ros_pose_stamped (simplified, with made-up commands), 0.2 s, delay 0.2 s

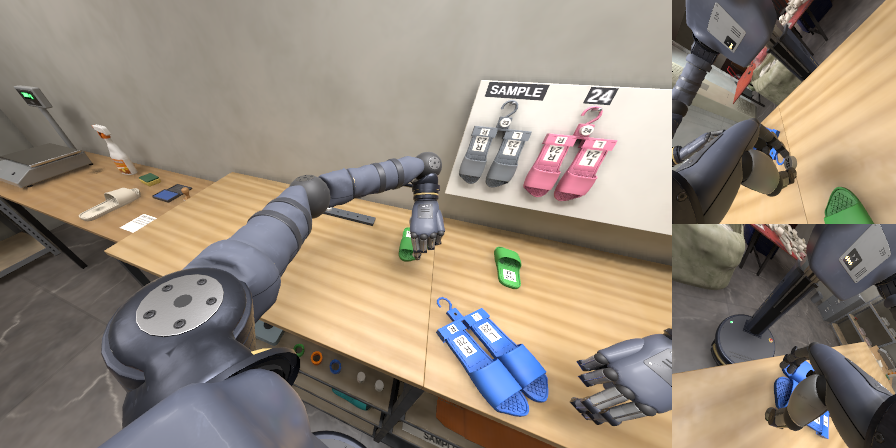R 500 -155 77, 3 10 -99, -94 33 0, 61, tips 15 8 124, 23 85 125, 6 85 125, -10 40 66, -21 39 60. L 545 222 96, 6 -19 -98, 85 53 -6, 8, tips 16 -31 124, 16 -62 126, 7 -45 63, -10 -43 56, -22 -41 51. Base. Head 48 40. Camera 107 63 537, 51 57 -64, 74 -67 0
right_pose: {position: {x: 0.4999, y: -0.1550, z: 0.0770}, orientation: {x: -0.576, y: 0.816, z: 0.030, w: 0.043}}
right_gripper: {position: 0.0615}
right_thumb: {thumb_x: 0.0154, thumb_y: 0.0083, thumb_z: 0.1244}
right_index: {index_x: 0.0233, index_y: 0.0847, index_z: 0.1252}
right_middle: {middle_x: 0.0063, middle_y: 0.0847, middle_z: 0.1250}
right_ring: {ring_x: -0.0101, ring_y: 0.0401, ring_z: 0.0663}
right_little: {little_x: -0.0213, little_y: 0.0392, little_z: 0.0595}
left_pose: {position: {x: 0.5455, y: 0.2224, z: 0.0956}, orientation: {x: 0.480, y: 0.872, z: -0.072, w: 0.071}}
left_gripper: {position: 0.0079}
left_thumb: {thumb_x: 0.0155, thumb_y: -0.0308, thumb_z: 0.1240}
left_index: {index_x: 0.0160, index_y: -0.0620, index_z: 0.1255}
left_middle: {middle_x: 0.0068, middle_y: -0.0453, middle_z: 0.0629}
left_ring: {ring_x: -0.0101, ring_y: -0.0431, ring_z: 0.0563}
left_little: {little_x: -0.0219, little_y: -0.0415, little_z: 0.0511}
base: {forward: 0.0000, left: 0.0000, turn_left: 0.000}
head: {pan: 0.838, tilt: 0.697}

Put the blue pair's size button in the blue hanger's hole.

right_pose: {position: {x: 0.4997, y: -0.1550, z: 0.0766}, orientation: {x: -0.576, y: 0.816, z: 0.030, w: 0.043}}
right_gripper: {position: 0.0617}
right_thumb: {thumb_x: 0.0155, thumb_y: 0.0081, thumb_z: 0.1244}
right_index: {index_x: 0.0233, index_y: 0.0848, index_z: 0.1252}
right_middle: {middle_x: 0.0063, middle_y: 0.0849, middle_z: 0.1251}
right_ring: {ring_x: -0.0104, ring_y: 0.0402, ring_z: 0.0658}
right_little: {little_x: -0.0210, little_y: 0.0393, little_z: 0.0595}
left_pose: {position: {x: 0.5225, y: 0.1206, z: 0.0696}, orientation: {x: 0.676, y: 0.720, z: -0.119, w: 0.105}}
left_gripper: {position: 0.0000}
left_thumb: {thumb_x: 0.0164, thumb_y: -0.0409, thumb_z: 0.1211}
left_index: {index_x: 0.0173, index_y: -0.0517, index_z: 0.1223}
left_middle: {middle_x: 0.0068, middle_y: -0.0453, middle_z: 0.0628}
left_ring: {ring_x: -0.0102, ring_y: -0.0431, ring_z: 0.0565}
left_little: {little_x: -0.0215, little_y: -0.0415, little_z: 0.0511}
head: {pan: 0.836, tilt: 0.697}
